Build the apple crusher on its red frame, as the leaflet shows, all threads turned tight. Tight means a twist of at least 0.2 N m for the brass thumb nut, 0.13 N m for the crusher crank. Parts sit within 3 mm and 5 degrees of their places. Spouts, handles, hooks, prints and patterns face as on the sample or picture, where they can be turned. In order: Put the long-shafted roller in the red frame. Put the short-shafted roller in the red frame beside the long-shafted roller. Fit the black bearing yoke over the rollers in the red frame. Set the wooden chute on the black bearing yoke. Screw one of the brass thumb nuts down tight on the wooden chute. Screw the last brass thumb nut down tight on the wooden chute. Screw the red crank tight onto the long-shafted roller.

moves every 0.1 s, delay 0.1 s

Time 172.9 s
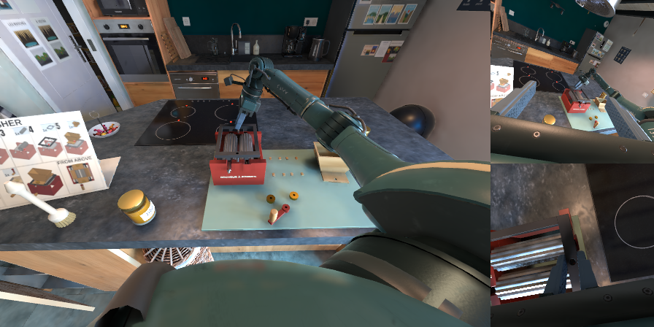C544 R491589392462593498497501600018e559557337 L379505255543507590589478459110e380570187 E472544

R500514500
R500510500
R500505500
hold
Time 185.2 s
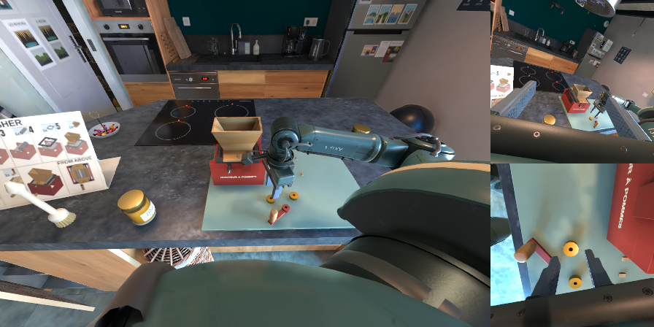C544 R522610330499600500467500594040e596562319 L379505255543507590589478459110e380570187 E472544

hold
hold
hold
R500507501500498500500
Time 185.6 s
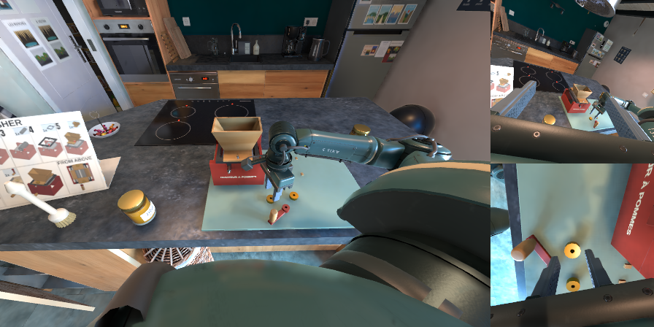C544 R522611330500600500464500593040e596563319 L379505255543507590589478459110e380570187 E472544

R500514501500495500500
R501518500500495500500
R501518500500497500500
R500516500
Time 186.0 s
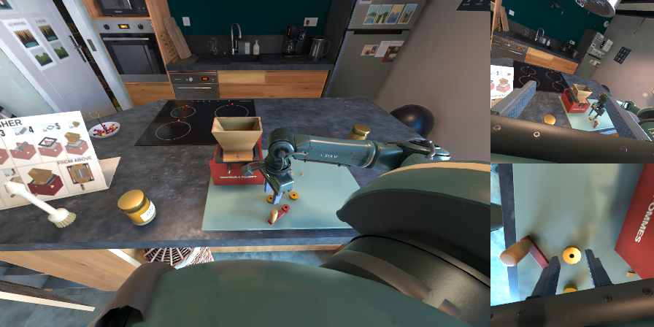C544 R522617331500600500459500591040e596564318 L379505255543507590589478459110e380570187 E472544

R500512500
R500506500
R500502500
hold
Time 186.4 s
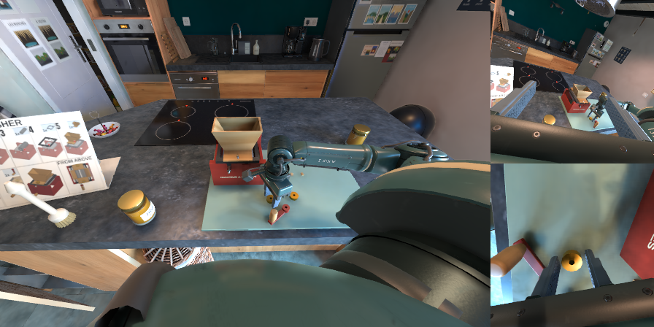C544 R522621330500600499458500591040e596565318 L379505255543507590589478459110e380570187 E472544

R500500500500500500477
hold
hold
hold
hold
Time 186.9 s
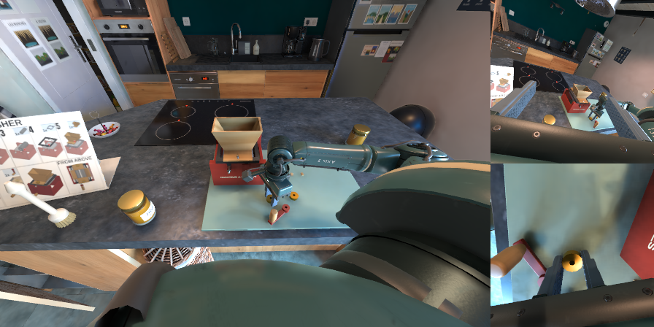C544 R522621330500600499458500591029e596565318 L379505255543507590589478459110e380570187 E472544

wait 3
R500487500500496500500
R499473501500491500500
R494463503500482500500
R488459506500473500500
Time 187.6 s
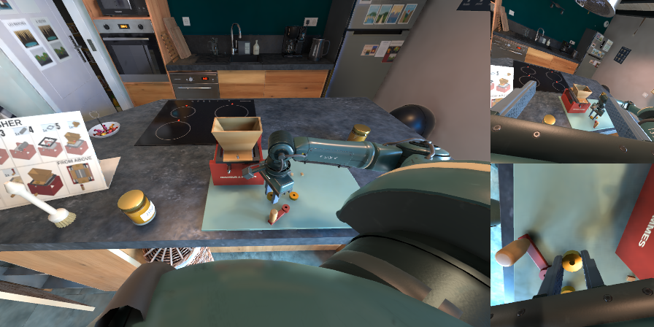C544 R522614331500600500450500587028e596563320 L379505255543507590589478459110e380570187 E472544

R481458510500469500500
R477458513500467500500e473487523
R476459514500468500500e472476524
R476459514500468500500e473469522
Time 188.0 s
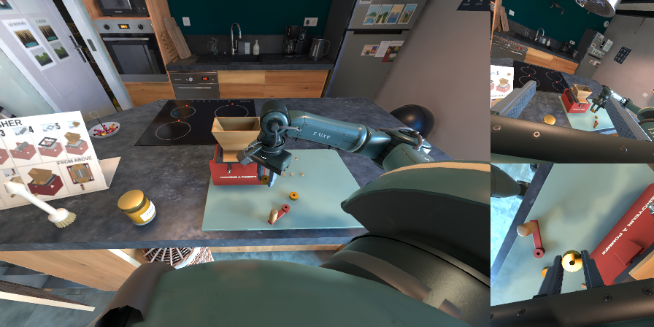C544 R513595335500600500416500555028e585557329 L379505255543507590589478459110e380570187 E472544

R475459514500468500500e475465519
R476462513500468500500e478463515
R478467513500468501500e480463511
R481475513500469501500e483471507 Le500500500
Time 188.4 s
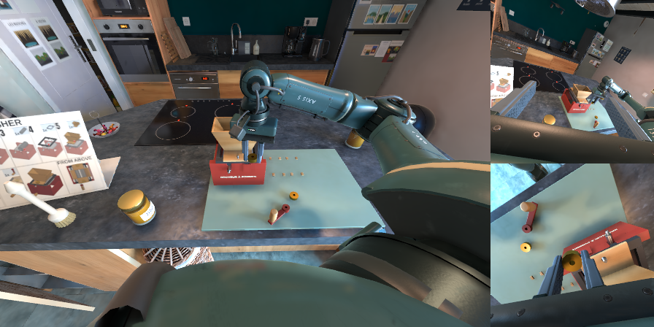C544 R503579341500600500400500510028e575541335 L379505255543507590589478459110e380570187 E472544

R484484512500468501500e487476504
R487493511500467500500e488485503
R490501510501468500500
R491508509501468500500
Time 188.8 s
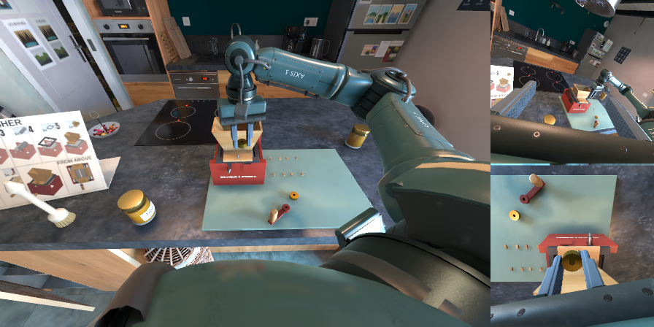C544 R496572346500600499407500463028e569534337 L379504255543507590589478459110e380569187 E472544

R494515508500468500500
R496521507500469500500
R498522507500474500500
R499519504500481500500
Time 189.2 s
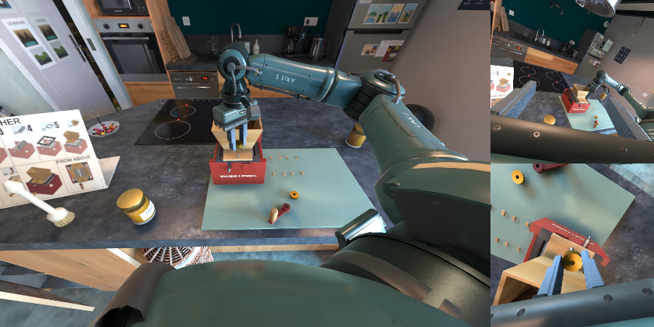C544 R494579349500600500433500426028e567538338 L379504255543507590589478459110e380569187 E472544

R500511502500489501500
hold
R500499500500499500500
hold
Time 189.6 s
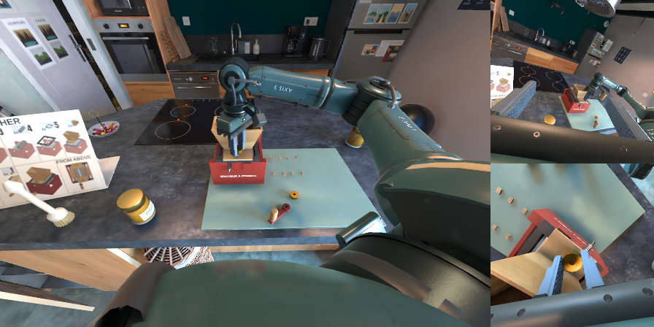C544 R494583350499600500444499417028e568539338 L379504255543507590589478459110e380569187 E472544

R500500500
hold
R500503500
R500506500501500500500
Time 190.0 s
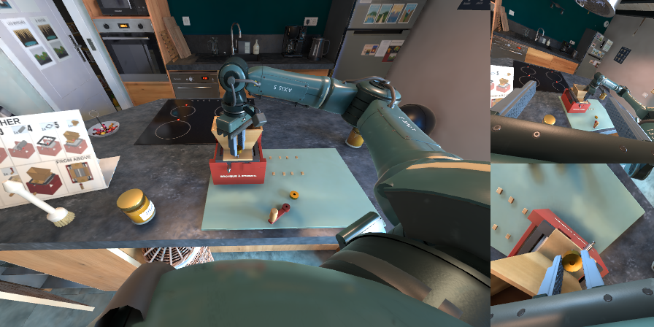C544 R494583350500600500444500417028e568540338 L379504255543507590589478459110e380569187 E472544

R500506500
R500505500
R500505500
R500505500
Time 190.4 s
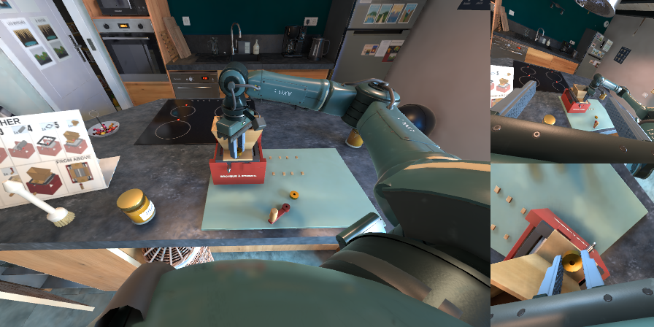C544 R494586350500600500444500417028e568541338 L379504255543507590589478459110e380569187 E472544

R500503500
hold
hold
R500501500500523500500
R500501500500547500500
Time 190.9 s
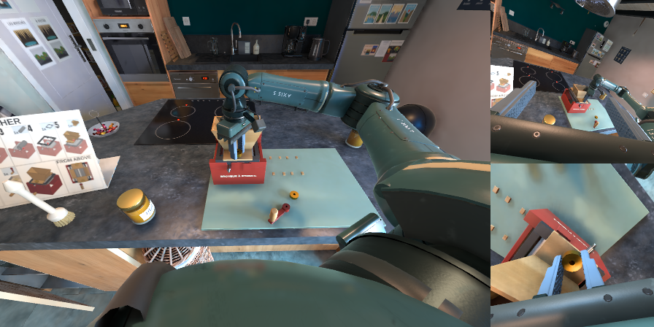C544 R494586350500600500434500424028e568541338 L379504255543507590589478459110e380569187 E472544

R500501500500556500500
R500501500500556500500
R500501500500557500500
R500501500500557500500
